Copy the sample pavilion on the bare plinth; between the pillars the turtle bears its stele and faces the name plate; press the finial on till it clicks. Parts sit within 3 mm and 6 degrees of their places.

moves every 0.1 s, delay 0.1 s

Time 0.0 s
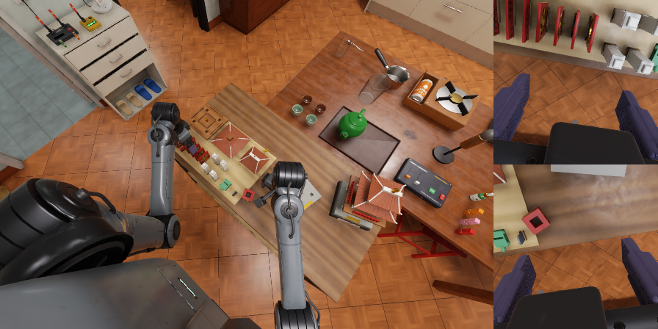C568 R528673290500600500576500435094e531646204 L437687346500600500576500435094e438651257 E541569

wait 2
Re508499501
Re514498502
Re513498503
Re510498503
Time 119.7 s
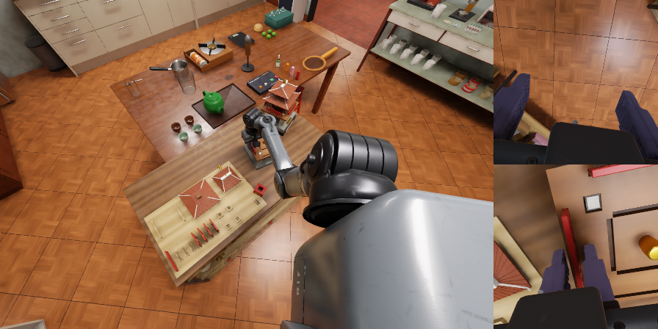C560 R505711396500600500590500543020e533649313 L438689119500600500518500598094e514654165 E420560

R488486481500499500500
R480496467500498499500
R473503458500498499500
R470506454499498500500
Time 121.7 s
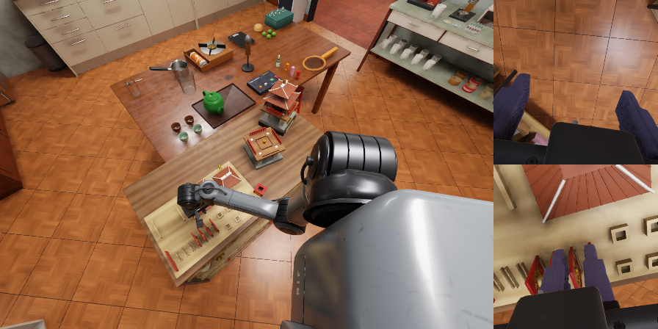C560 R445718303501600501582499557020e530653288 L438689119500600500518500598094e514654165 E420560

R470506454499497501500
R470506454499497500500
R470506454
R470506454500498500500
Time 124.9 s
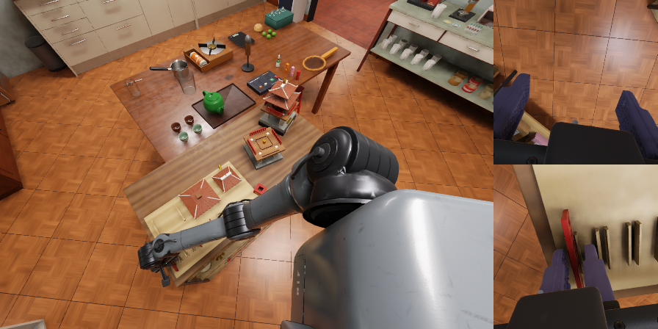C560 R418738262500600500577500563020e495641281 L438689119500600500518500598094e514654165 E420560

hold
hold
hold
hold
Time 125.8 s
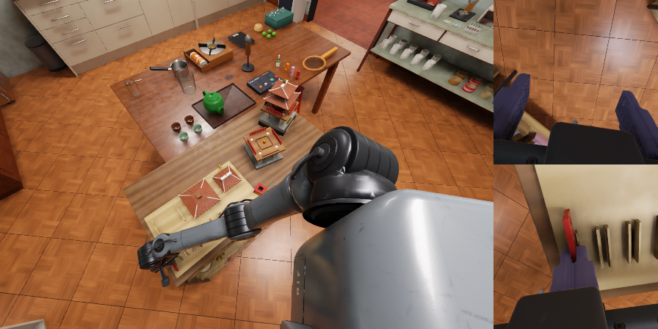C560 R418734262500600500578500563004e499644282 L438689119500600500518500598094e514654165 E420560

R514463515502505502500
R523468525504510504500
R529476533505515505500
R534485538505517505500
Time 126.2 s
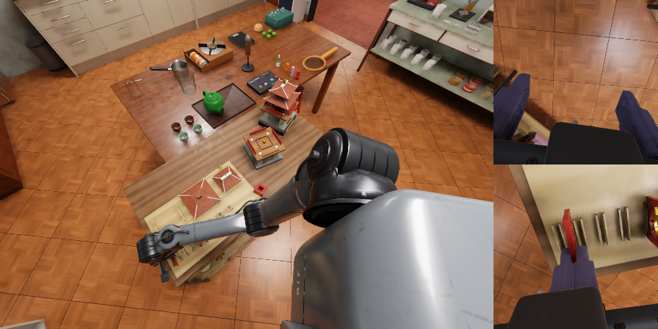C560 R425719270495600504584502554004e517651288 L438689119500600500518500598094e514654165 E420560

R536490540504517505500
R536493540504517505500
R536495540504517504500
R536496540503517504500
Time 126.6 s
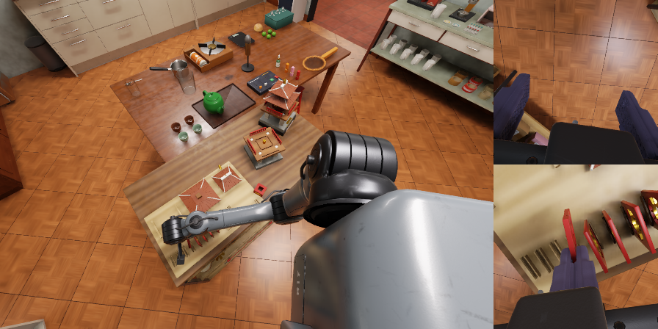C560 R443714290490599513596506527004e537653298 L438689119500600500518500598094e514654165 E420560

R536496540503517505500
R537496540503517505500
R537496540502516505500
R536496540502516505500
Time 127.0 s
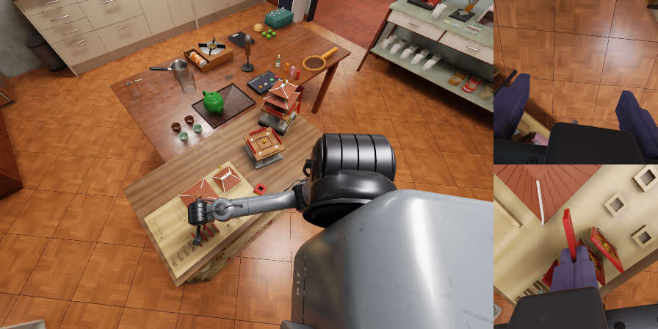C560 R457712306487597519599513505004e557650304 L438689119500600500518500598094e514654165 E420560

R536496539502517505500e538488506
R536495540502517505500
R536495540502516505500
R536496538501516505500
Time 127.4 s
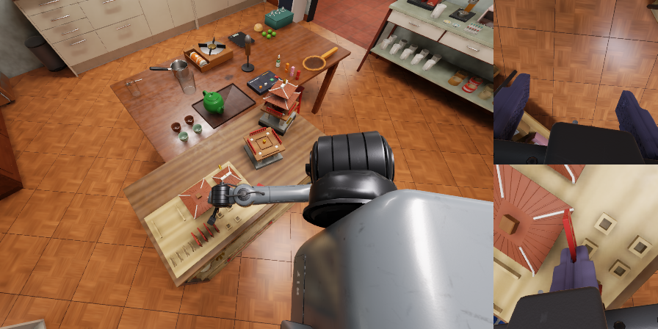C560 R473710324485596525596521480004e573645302 L438689119500600500518500598094e514654165 E420560

R536496539501516505500
R536495540501516505500
R536495540501516505500
R537495540501516505500e496502462
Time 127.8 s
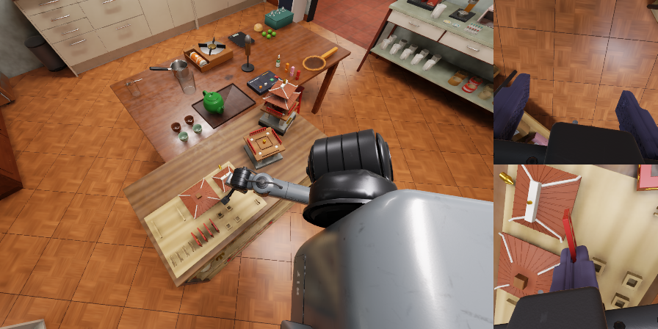C560 R489708342484594530586528458004e579644284 L438689119500600500518500598094e514654165 E420560

R537495540501516504500
R537495541501516504500
R536495540501516505500
R537496539500516505500e470509489
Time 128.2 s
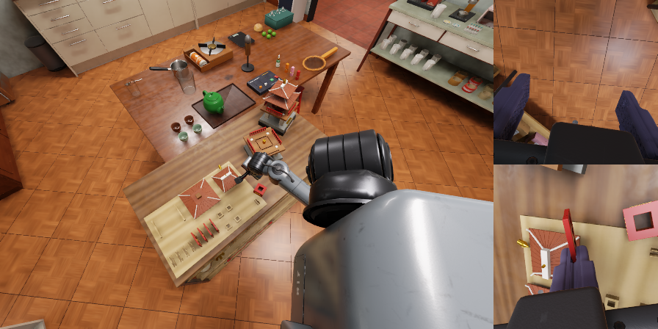C560 R506706359485593534571535438004e569647270 L438689119500600500518500598094e514654165 E420560

R538496540500515505500
R538495540501515505500
R536497538501516505500
R532503533500514504500
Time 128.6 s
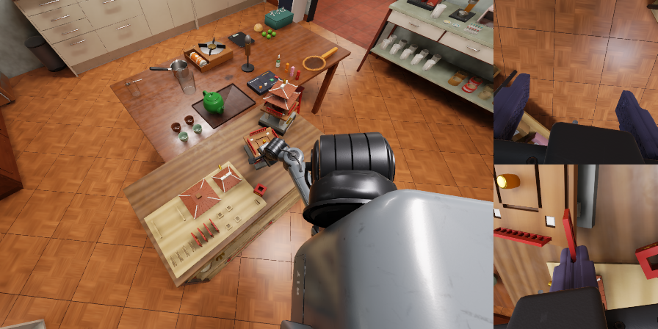C560 R522705377486591538551540424004e557651273 L438689119500600500518500598094e514654165 E420560

R525508526500511504500e497503517
R514512515
R506514505
R501508500
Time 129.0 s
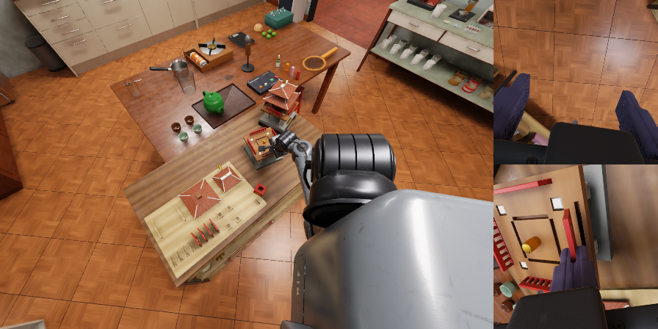C560 R532709386487591540539542418004e557652279 L438689119500600500518500598094e514654165 E420560

R499502499
hold
R500500500500501500500
hold
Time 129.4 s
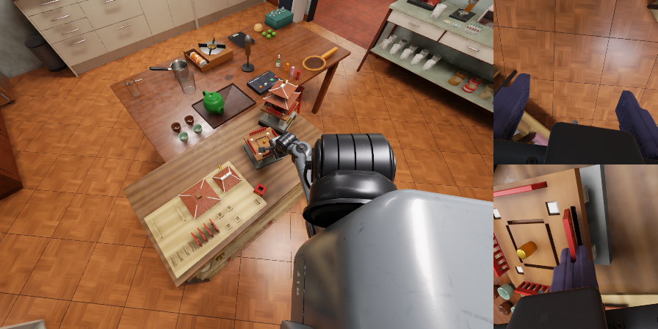C560 R531710386487591540539542418004e557652278 L438689119500600500518500598094e514654165 E420560

hold
R501503500
R501506499
R501506499
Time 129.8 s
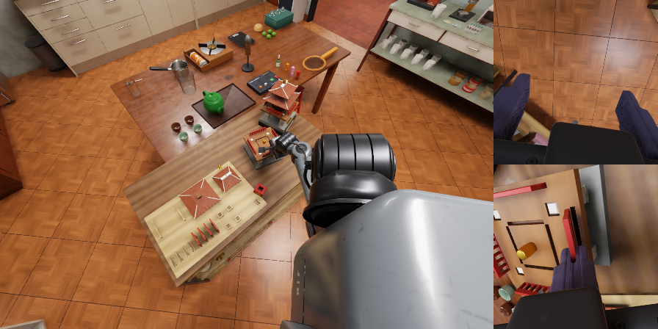C560 R532711386487591540538542418004e557652278 L438689119500600500518500598094e514654165 E420560

R500504499499500499500
R499502500493500497500
R499501501487500494500
R498501501484500492500
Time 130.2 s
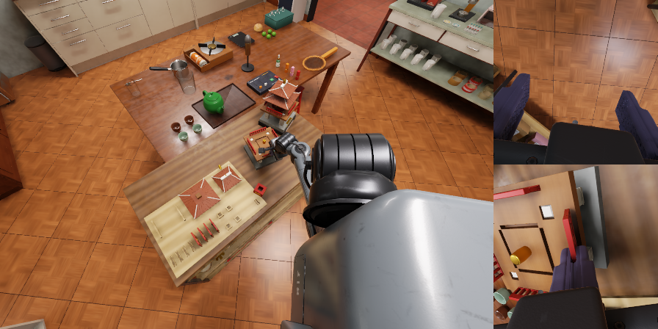C560 R532712386491595531540532414004e554653283 L438689119500600500518500598094e514654165 E420560

R498501501483500492500
R498502501483500492500
R497501501484500492500
R498501500489500495500
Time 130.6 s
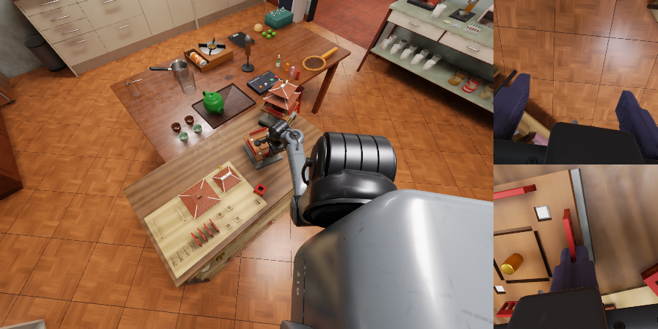C560 R531713387501600509542508410004e544653298 L438689119500600500518500598094e514654165 E420560

R498501500495500499500
R500502500498500502500
R500502500498500503500
R500502501
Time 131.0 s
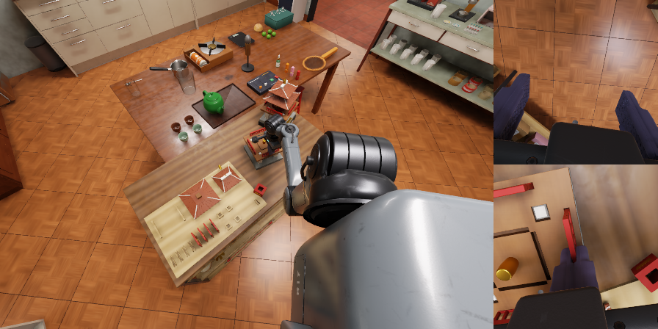C560 R530713387502600501542500409004e540652301 L438689119500600500518500598094e514654165 E420560

R501502501499500502500
hold
hold
hold
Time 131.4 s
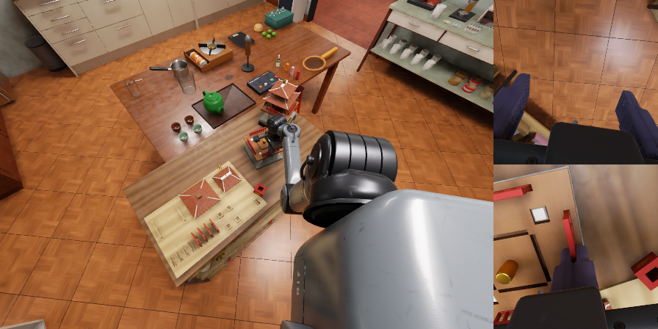C560 R531714387500600500542500409004e539652301 L438689119500600500518500598094e514654165 E420560

hold
R500501501
R500502501
R500502501
R500501501
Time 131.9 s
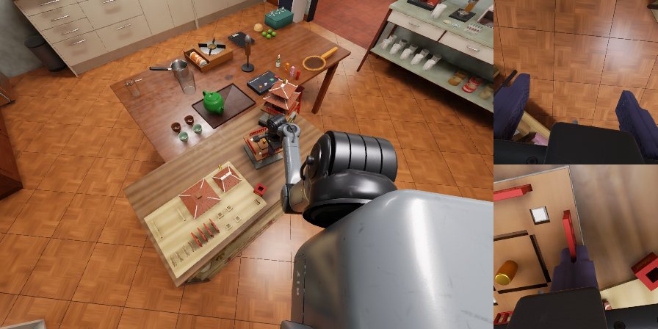C560 R531714387500600500542500409004e540652302 L438689119500600500518500598094e514654165 E420560

hold
hold
R500500501501500500516
hold
hold
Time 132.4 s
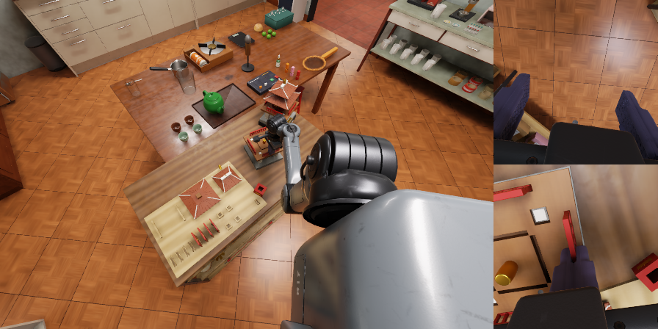C560 R531714387500600500543500410004e540652302 L438689119500600500518500598094e514654165 E420560

hold
hold
hold
hold
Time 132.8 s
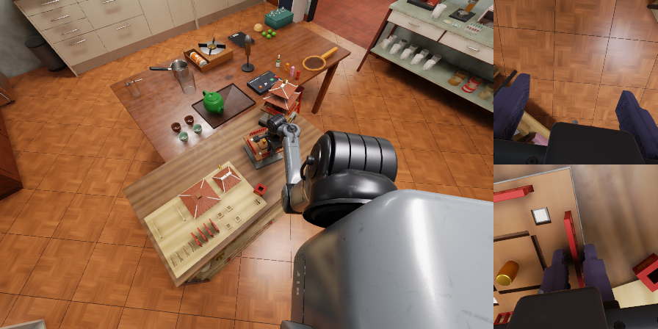C560 R531714388500600500543500409020e540652302 L438689119500600500518500598094e514654165 E420560

hold
hold
R500499500
R500490500
R500480500
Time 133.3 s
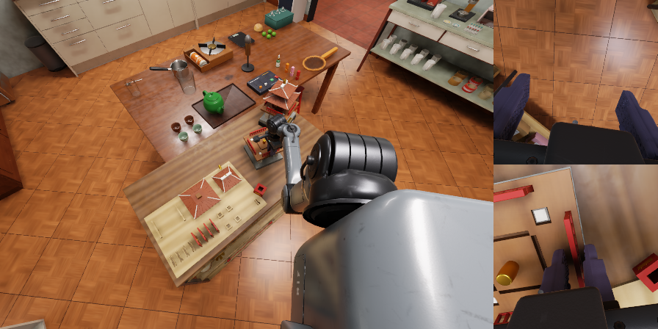C560 R531712388500600500542500409020e539652301 L438689119500600500518500598094e514654165 E420560

R500473500
R500472499
R500483500
R500495500
